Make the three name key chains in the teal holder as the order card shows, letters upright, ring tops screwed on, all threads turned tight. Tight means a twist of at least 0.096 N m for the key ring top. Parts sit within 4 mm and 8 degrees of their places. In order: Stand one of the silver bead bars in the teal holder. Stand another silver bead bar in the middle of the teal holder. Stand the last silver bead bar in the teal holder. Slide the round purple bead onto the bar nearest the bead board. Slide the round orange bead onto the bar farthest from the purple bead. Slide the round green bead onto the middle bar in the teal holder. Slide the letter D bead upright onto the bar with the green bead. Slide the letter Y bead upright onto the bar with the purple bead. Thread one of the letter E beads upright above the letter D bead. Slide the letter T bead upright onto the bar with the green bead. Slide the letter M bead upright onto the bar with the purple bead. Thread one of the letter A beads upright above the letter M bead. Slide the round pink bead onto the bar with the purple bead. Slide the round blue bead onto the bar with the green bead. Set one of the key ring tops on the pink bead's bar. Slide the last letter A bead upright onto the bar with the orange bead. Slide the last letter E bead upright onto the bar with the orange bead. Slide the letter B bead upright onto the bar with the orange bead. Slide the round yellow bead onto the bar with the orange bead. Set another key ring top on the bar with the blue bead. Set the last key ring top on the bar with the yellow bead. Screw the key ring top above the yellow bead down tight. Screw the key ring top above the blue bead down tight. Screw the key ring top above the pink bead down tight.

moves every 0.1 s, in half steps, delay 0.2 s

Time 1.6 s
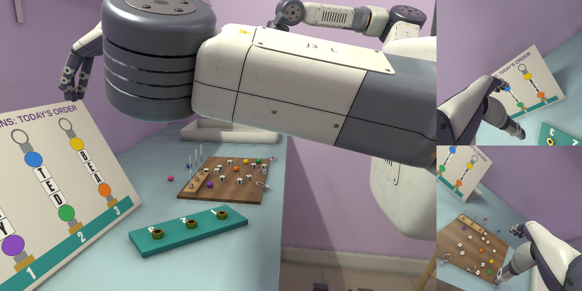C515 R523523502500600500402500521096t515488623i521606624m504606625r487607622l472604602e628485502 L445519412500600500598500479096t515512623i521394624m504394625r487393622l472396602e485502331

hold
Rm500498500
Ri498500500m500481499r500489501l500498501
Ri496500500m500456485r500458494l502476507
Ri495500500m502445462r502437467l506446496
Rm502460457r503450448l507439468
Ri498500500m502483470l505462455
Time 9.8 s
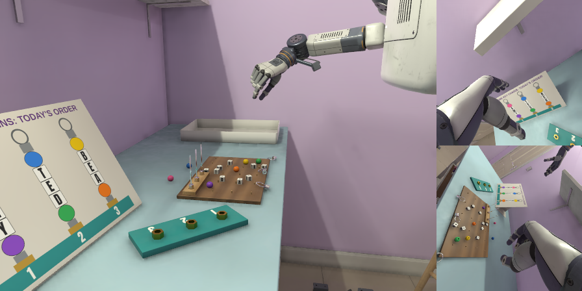C515 R532534538455589512440481422014t515526624i515567626m506544574r490540566l478539559e632488506 L445469412500600500598500479096t515512623i521394624m504394625r487393622l472396602e485452331

R451440501518494481500e449450529
R444444493515494482500e444454527
R438454482513492483500e439466524
R431458474514492484500e433474522
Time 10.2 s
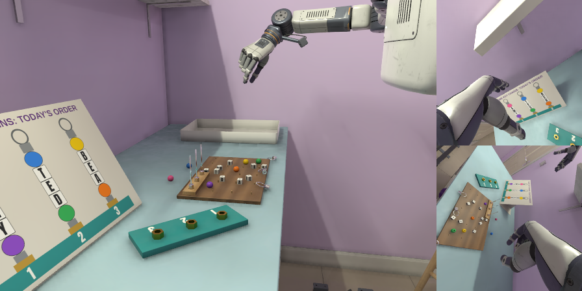C515 R523521539467592522443499418014t515526624i515567626m506544574r490540566l478539559e623476512 L445469412500600500598500479096t515512623i521394624m504394625r487393622l472396602e485452331

R428466465512494485500
R426474454509494488500
R425482446507496489500e426502512 Le498500501
R428492441503498490500e424518508 Le500502500
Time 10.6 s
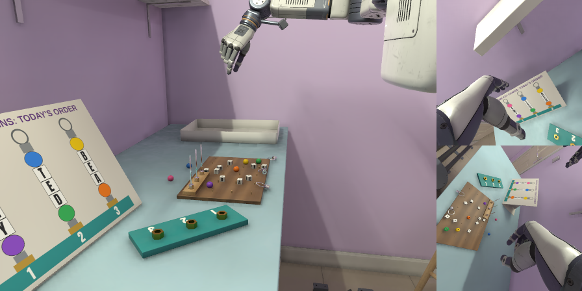C515 R509513533476593529448513416014t515526624i515567626m506544574r490540566l478539559e609470517 L445469412500600500598500479096t515512623i521394624m504394625r487393622l472396602e485452331

R424502432499500492500e420532501
R425508427495500493500e421540499
R437516431494504494500e432546495
R449520436490508495500e443552491
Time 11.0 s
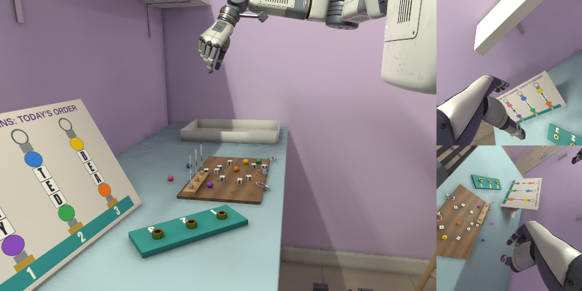C515 R494512520481594530450517415014t515526624i515567625m506544574r490540566l478539559e593472519 L445469412500600500598500479096t515512623i521394624m504394625r487393622l472396602e485452331

R459524438486510497500e446564486
R468528448484512497500e457570481
R475536454482516496500e467572478
R481540460481520494500e474572475
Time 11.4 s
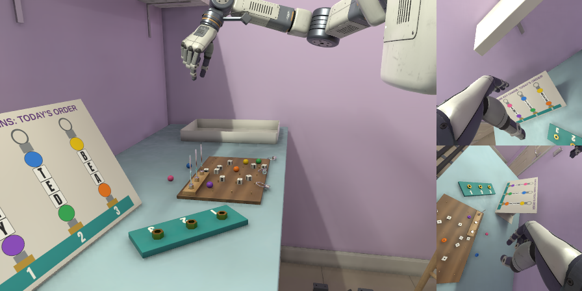C515 R483516506487597523445512417014t515526624i515567626m506544574r490540566l478539559e579484517 L445469412500600500598500479096t515512623i521394624m504394625r487393622l472396602e485452331

R488542468478522493500e483574472
R497544475478524493500e493576469
R505546485478526493500e499570468
R512548491478526491500e505568466
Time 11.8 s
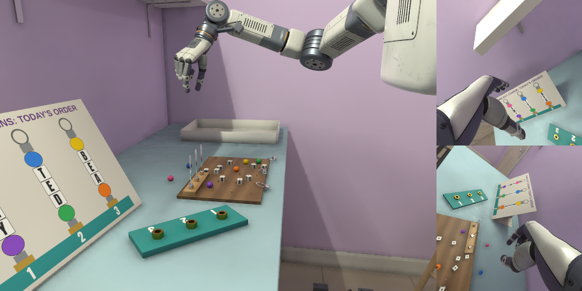C515 R480525498494599509434502425014t515526624i515567625m506544574r490540566l478539559e574500511 L445469412500600500598500479096t515512623i521394624m504394625r487393622l472396602e485452331

R516548498479526489500e509564465
R522550501481528488500e513560466
R525550504481528488500e519554465
R527546505483526489500e521546469
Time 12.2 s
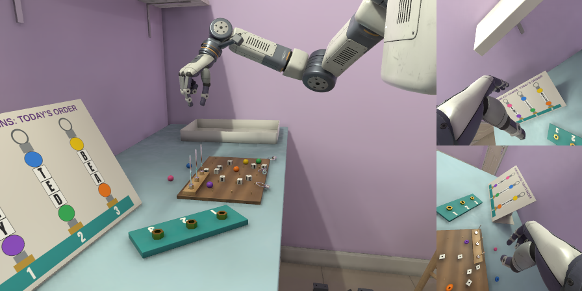C515 R483536496501600493420496440014t515526624i515567625m506544574r490540566l478539559e575515504 L445469412500600500598500479096t515512623i521394624m504394625r487393622l472396602e485452331

R528544507485524488500e521540471
R528540507488520490500e518536474
R526536508488518491500e517530477
R522530509491516493500e516524479
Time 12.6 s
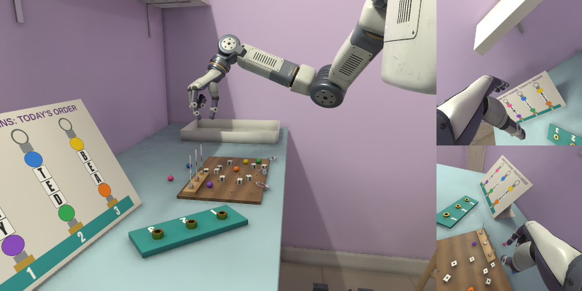C515 R489544496506598481411497455014t515526624i515567625m506544574r490540566l478539559e579525497 L445469412500600500598500479096t515512623i521394624m504394625r487393622l472396602e485452331

R520524508493514492500e514518484
R514518503494510494500e509512488
R510510503497506497500e506508494
R505504502
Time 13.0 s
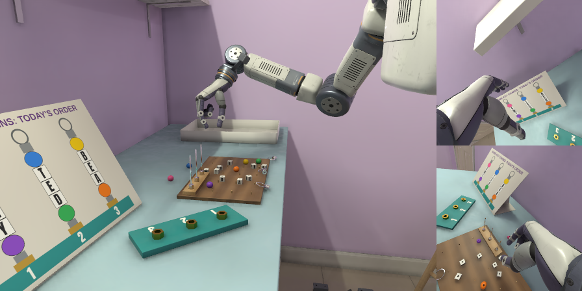C515 R494551498509595472405499468014t515526624i515567625m506544574r490540566l478539559e583531493 L445469412500600500598500479096t515512623i521394624m504394625r487393622l472396602e485452331

R502502499
hold
hold
R489520498t500501500i500499500
R476542494497500499500
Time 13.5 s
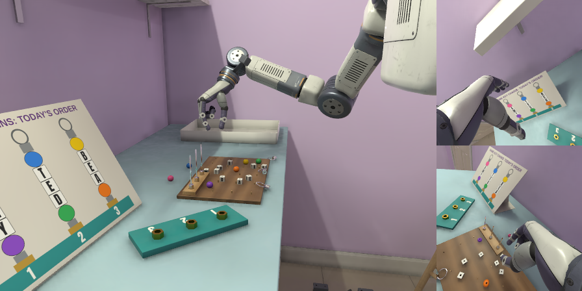C515 R495552498509595471405500469014t515526624i515567626m506544574r490540566l478539559e584532492 L445469412500600500598500479096t515512623i521394624m504394625r487393622l472396602e485452331

R467562491
R461576491497502499500
R460582485497502499500
R467578480497502499500
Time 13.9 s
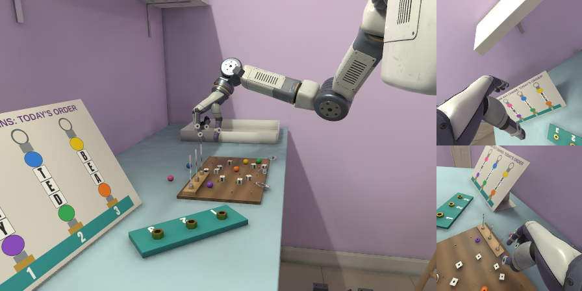C515 R490562497510595469405500469013t515527624i515567626m506544574r490540566l478539559e580533490 L445469412500600500598500479096t515512623i521394624m504394625r487393622l472396602e485452331

R480558475498502501500
R493538475
R501518485
R502506495
